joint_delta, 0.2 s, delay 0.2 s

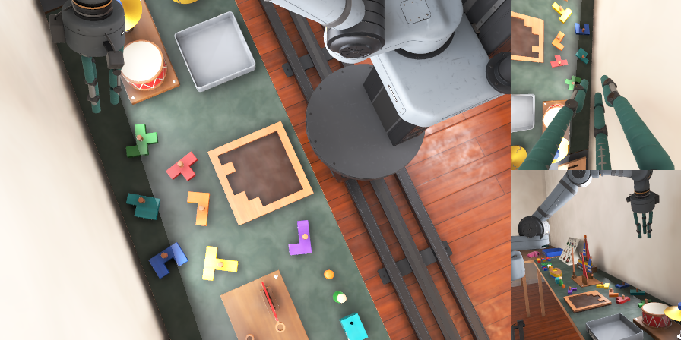R joints 5 20 38 62 6 87 -18, 714 -92 371, 34 39 -86, 56 65 52, 32. Torso joints 796. Camera 555 321 1338, -6 -17 -98, -92 40 -1

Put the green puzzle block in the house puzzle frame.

R502498502492498506501500 T494
